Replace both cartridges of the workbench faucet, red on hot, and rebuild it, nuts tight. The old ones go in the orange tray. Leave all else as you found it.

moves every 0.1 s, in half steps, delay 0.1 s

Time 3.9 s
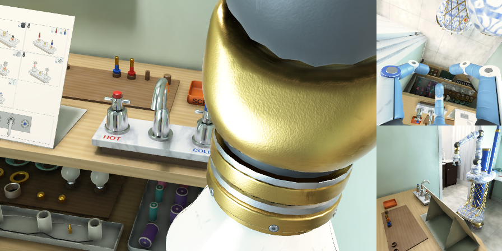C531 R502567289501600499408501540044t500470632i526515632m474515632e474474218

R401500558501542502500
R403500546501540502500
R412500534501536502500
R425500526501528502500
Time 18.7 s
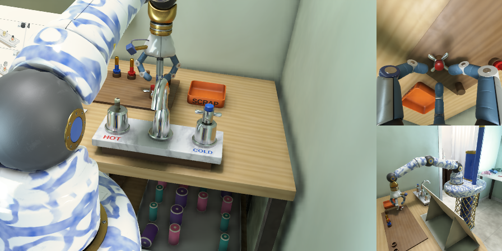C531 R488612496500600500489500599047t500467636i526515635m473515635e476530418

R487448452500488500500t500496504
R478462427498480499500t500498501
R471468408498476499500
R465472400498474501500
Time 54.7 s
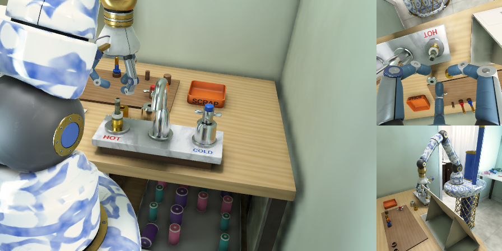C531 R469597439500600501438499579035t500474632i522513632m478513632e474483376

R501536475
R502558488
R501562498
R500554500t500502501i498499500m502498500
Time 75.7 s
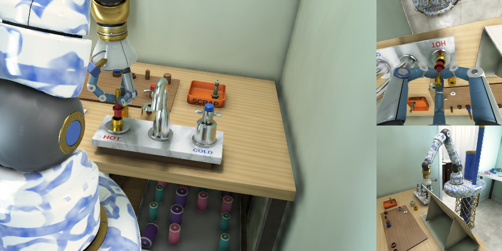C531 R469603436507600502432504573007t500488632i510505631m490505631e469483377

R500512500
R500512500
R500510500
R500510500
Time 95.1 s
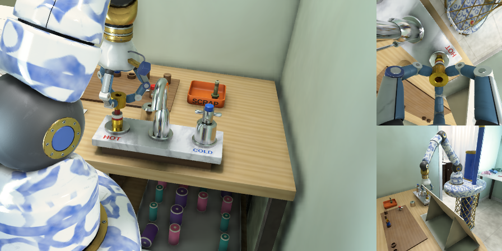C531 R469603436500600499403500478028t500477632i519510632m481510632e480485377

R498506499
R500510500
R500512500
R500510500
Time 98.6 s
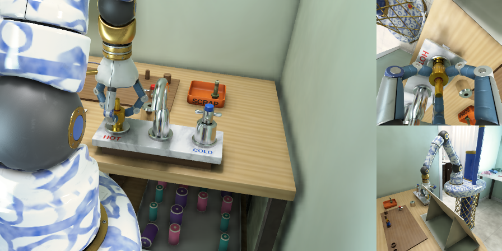C531 R469613436500600500543500590028t500477631i519510631m481511632e465487385

R496502499500608500500
R496502499500608500500
R496502499500608500500
R496502499500608500500i491494495m510493495
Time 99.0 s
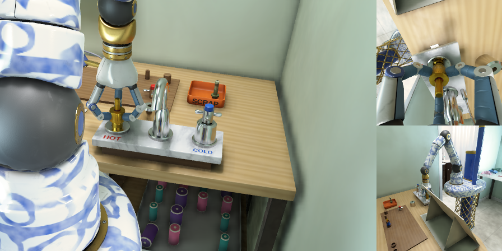C531 R469613436500600500595500531028t500478631i519511631m481511632e459487385

R496502499500608500500
R496502499500608500500
R496504499500608500500
R496504501500608500500
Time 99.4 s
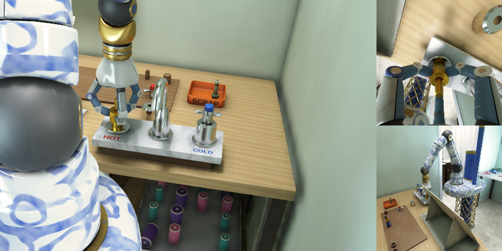C531 R469613436500600500588500453028t500478631i519510631m481511632e452488386

R496504501500608500500
R496504501499608502500
R496504501498608501500
R496504501498608499500t500504498i493496496m507495496
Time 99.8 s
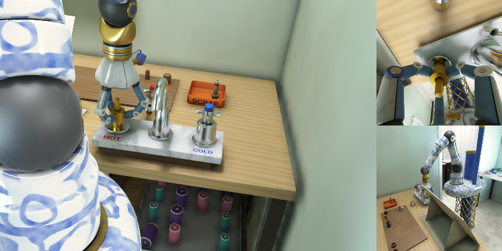C531 R469613436500600500527500404028t500478631i520510632m482511632e446489387

R496504501498608499500t500502499i497498499m502498499
R498504501500592500500t500499500i500501500m499500500
R498504499500518500500t500499500i500501500m498501500
R498504499500438500500t500498500i501501500m498501500
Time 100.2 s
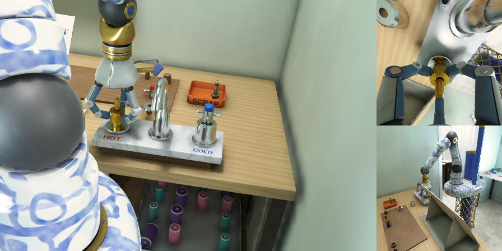C531 R469613436500600500484500401031t500476632i521511632m481511632e441491388

R500502500500398500500t500498500i501501500m498501500
R500500500501390498500t500497500i502501500m497501500
R500498500501392498500t500498500m498501500
R500498500500392500500
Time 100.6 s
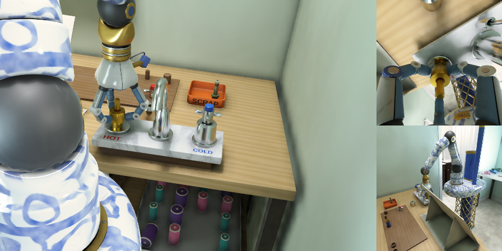C531 R469614436501600500566499425037t500473631i524513632m478513632e447489387

R502500501500392500500
R502500501500392500500m499501500
R500500500500392500500
R500498500499392502500t500500501
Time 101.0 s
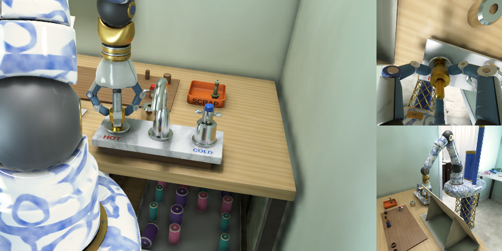C531 R469614436501600500599499486038t500473631i524513632m477513632e454488386

R500498500499392502500i500501500
R502498501500392500500t500500501m499500501
R502500501502392501500
R501500498500392500500
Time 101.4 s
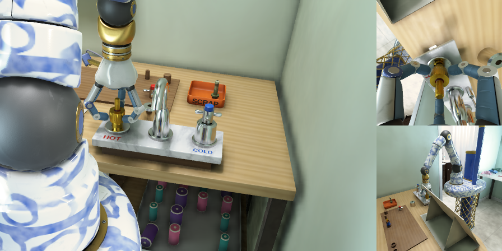C531 R469613436500600500572500569039t500473633i523514632m476514633e460487386

R501500498500394500500
R500500500500394500500
R502500501500392500500
R500500500500392500500
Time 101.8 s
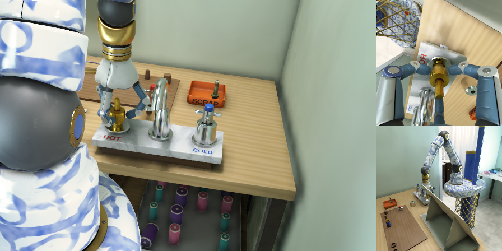C531 R469613436500600500510500600039t500473633i524514632m476514633e466487385

R500498500500392500500
R500498500500392500500
R502500501500392500500e536504498
R502500499500392500500
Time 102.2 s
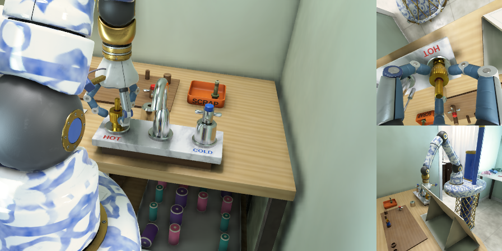C531 R469613436500600500427500569039t500473633i524514632m476514633e472487384

R500500500500394500500
R500500500500394500500t500503500i498499501m503499500
R500500500500392500500t500505500i496498501m505497500
R501498498500398500500i496497500
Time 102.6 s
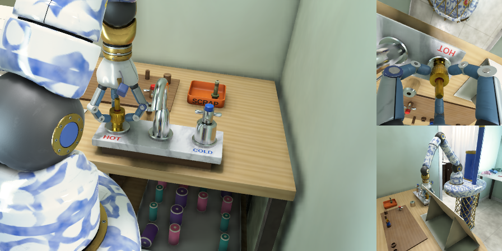C531 R469613436500600500400500496032t500476633i521513633m479512633e479489384

R500498500500438500500t500504500i495497500m505497500
R500500500500478500500t500498500i499499499m502500499
Rt500501498i495497497m506498496
Rt500504496i492495494m509496494
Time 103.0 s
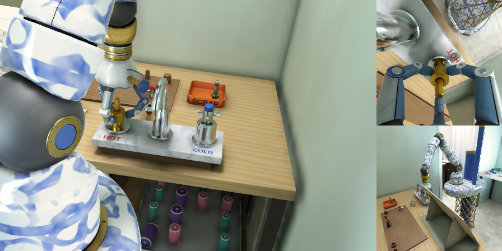C531 R469613436500600500403500477031t500477632i520512633m480511633e482489384

R500500500500508500500t500505497i492495495
R500498500500546500500
R500498500500586500500
R500498500500606500500
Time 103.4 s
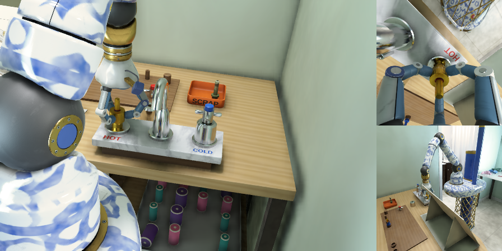C531 R469614436500600500402500519029t500477631i520510632m481511632e479488384

R500498500500608500500t500505498i491497495m508494495
R501498498500608500500t500506497i489496494m509493494
R501498498500608500500m510493494
R500498500500608500500
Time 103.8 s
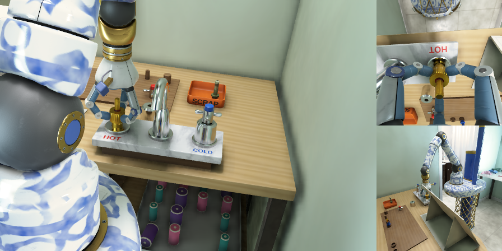C531 R469614436500600500438500579028t500478631i520510632m481511632e472487384

R500498500500608500500
R500498500500608500500
R500498500500608500500
R500498500500608500500
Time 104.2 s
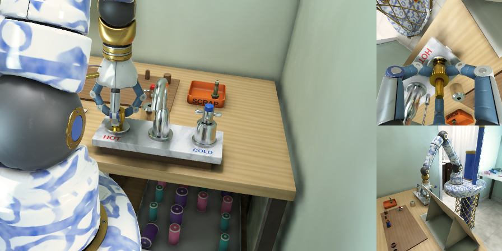C531 R469614436500600500514500599028t500478631i520510632m481511632e466487385

R500500500500608500500
R500500500500608500500
R500498500500608500500
R500498500500608500500
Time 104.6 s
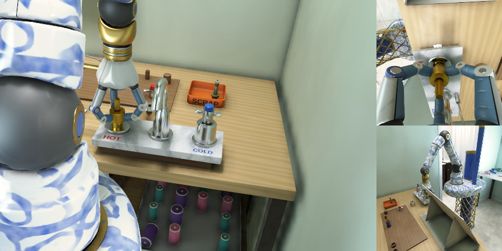C531 R469614436500600500581500558028t500478632i520510632m481511632e460487386

R500500500500608500500
R500500500500608500500i489497494m509492493
R500500500500608500500
R500500500500606500500
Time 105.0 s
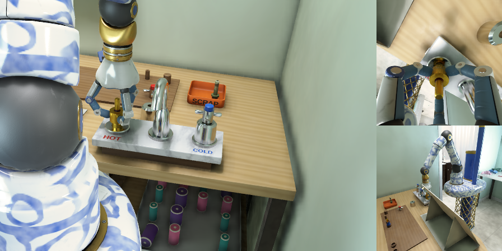C531 R469614436500600500596500471028t500478631i519511632m481510632e454488386

R500500500500608500500
R500500500498608499500
R500500500498608499500
R500500500500608500500
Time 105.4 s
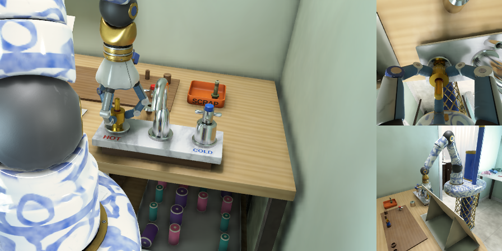C531 R469614436499600500546500411028t500478631i519511632m480510632e447489387

R500500500501608498500t500504498i492497496m508495495
R500500500498608499500t500501499i497499499m503498499
R500500500498592499500t500499500i501500500m499500500
R500500500500518500500t500499500i501501500m499500500
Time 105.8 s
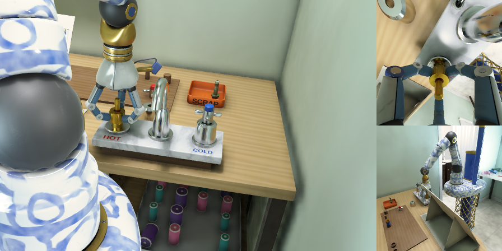C531 R469614436500600500479500402031t500476632i520511632m479511633e440491388

R500500500500438500500t500498500i501501500m498501500
R500500500500398500500t500497500i501501500m498501500
R500500500500392500500t500497500i502501500m498502500
R500498500502392501500t500498500
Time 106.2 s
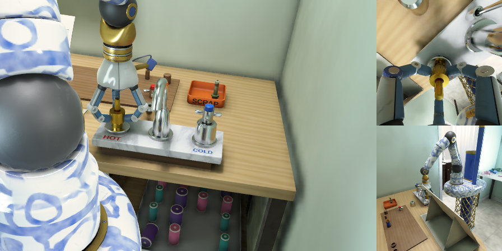C531 R469614436500600499549500413036t500473632i522513632m477512633e445490388

R500498500502392501500
R501500498500392500500t500500501i501501500
R500500500500392500500m500501500
R500498500500392500500t500500501
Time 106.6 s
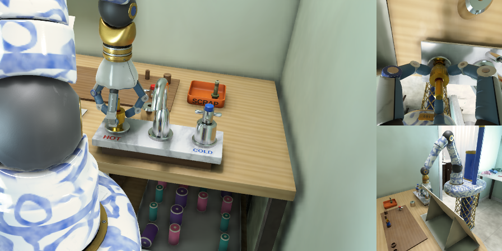C531 R469614436500600500597500475038t500473632i523513632m477513633e452488387

R500498500502392501500i501500500
R500500500502392501500
R502500501500392500500
R502498501500392500500e537498496
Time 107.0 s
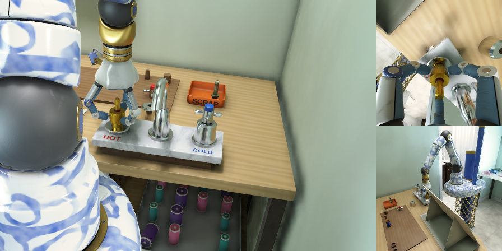C531 R469614436500600500589500545038t500473633i524513632m477513633e458487386

R500498500500392500500
R501500498500392500500
R500500500500394500500
R500500500500392500500
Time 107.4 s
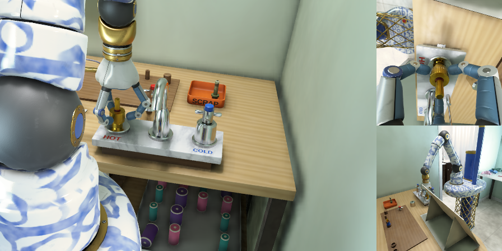C531 R469614436500600500520500598038t500473633i524513632m477513633e465487385

R500500500500392500500
R500500500500392500500
R500500500500392500500
R500500500500392500500
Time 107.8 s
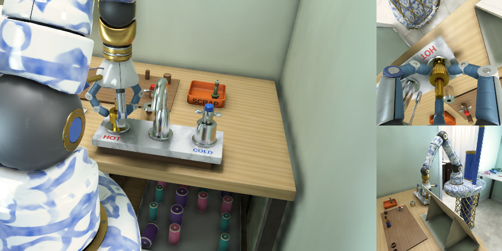C531 R469614436500600500442500582038t500473633i524513632m477513633e471487385

R500500500500394500500
R500498500500394500500
R500498500500392500500t500503500i498499500m503499500
R501500498500392500500t500505500i496498500m504497500
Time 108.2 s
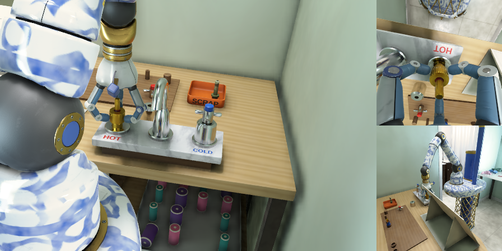C531 R469613436500600500403500525038t500473633i524513632m477513633e478488384

R501500498500400500500t500505500i496498500m504497500
R500500500500436500500t500504500i496498500m502499500
Rt500498499i496498500m500501499
R500500500t500499499i498499499m504499498
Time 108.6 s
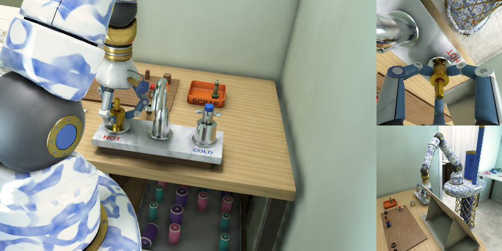C531 R469614436500600500403500477031t500477633i520512633m479512633e482489384

Rt500502498i495497497m507496496
R500500500500508500500m506496497
R500500500500546500500m506497497
R502500501500586500500t500503499i494497497m507496497
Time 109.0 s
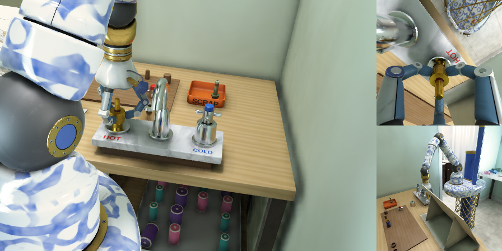C531 R469614436500600500400500500029t500477632i519511632m481511632e480489384

R502500501500604500500t500504498i493497496m508495496
R500498500500608500500t500505497i492496495m508494495
R500500500500608500500t500506497i490496494m509494494
R500500500500608500500i489495494m510493494
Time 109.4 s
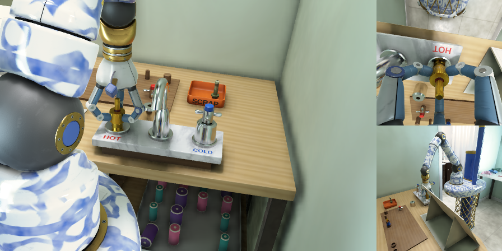C531 R469614436500600500424500565028t500478631i519510632m481511632e474488385

R500498500500608500500
R500498500500608500500
R501498498500608500500i490496494m510494494
R501500498500608500500
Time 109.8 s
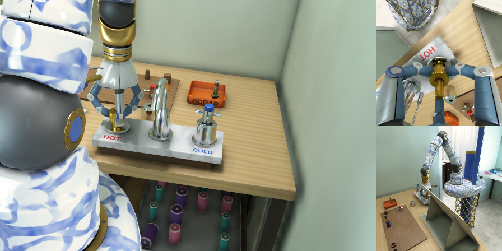C531 R469614436500600500494500600028t500478632i519510632m481511632e467487385

R500500500500608500500
R500498500500608500500
R500500500500608500500
R500500500500608500500
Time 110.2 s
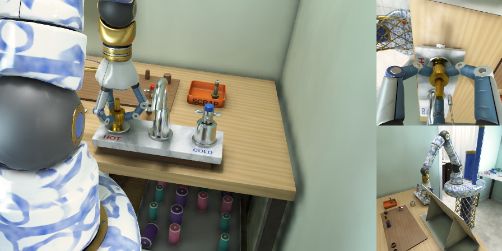C531 R469614436500600500575500566028t500478632i519510631m481511632e461487386

R500498500500608500500
R500500500500608500500
R500500500500608500500
R500500500500606500500
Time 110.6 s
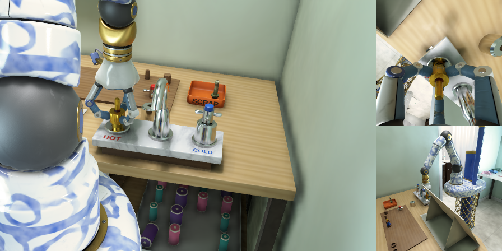C531 R469614436500600499600500491028t500478632i519510631m481511632e455488387

R500500500500606500500
R500500500500608500500i490497495
R500500500500608500500
R500500500500608500500
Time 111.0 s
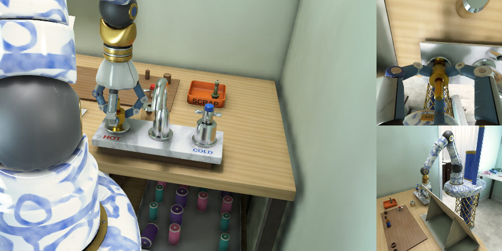C531 R469614436499600500563500422028t500478632i519511631m481511632e449489387

R500500500498608499500
R500500500498608499500t500505497i492497496m508495495
R500500500498608499500t500502499i497499499m503498499e470510503
R500500500500594500500t500499500i501500500m499500500
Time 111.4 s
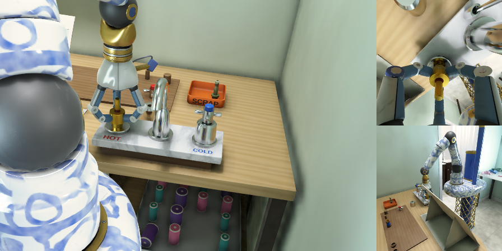C531 R469614436500600500497500400028t500478632i519511632m481511632e442491388

R500500500500518500500t500498500i501501500m499500500
R500500500501438498500t500498500i501501500m499501500
R502500501501400498500t500498500i501501500m498501500
R500500500500390500500t500497500i502501500m498502500
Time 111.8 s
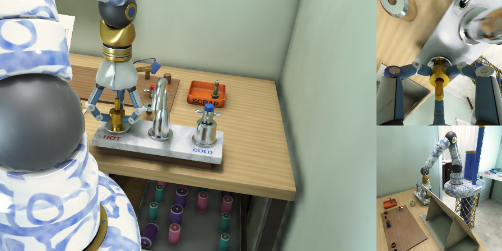C531 R469614436500600500530500405034t500475632i521512632m479512633e444490388

R500500500500390500500t500498500
R500498500500392500500i502501500m498501500
R500498500500392500500
R500498500502392501500t500499501
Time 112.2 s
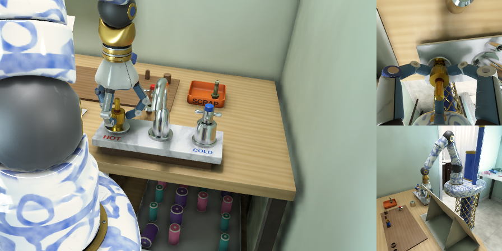C531 R469614436501600500585499448037t500473632i523513632m477513633e451488387

R501500498500392500500
R502500499500392500500
R500500500499394502500
R500498500499394502500
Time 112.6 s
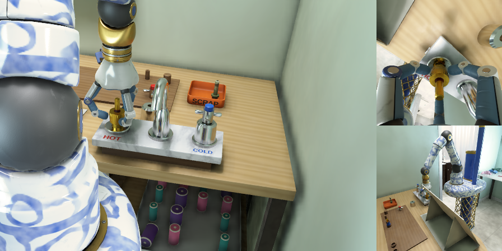C531 R469614436500600500597500526039t500472633i523513632m476513633e457487386

R500498500500392500500
R500500500500392500500
R500500500500392500500
R500500500500392500500
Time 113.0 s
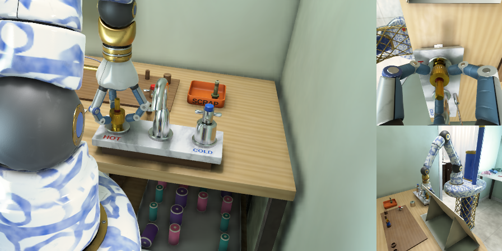C531 R469614436500600500539500592039t500472633i523513632m476513633e463487386

R500500500500392500500
R500500500500392500500
R502500501500394500500
R500500500500394500500
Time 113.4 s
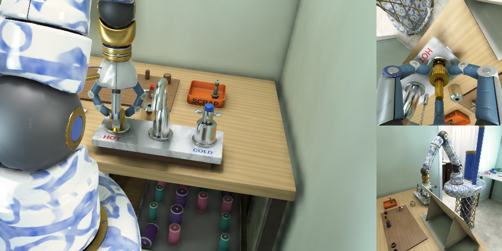C531 R469614436500600500461500592039t500472633i523513632m476513633e469487385

R500500500500392500500
R500498500500392500500
R500498500500392500500
R500500500500392500500t500504500i498499500m502499500
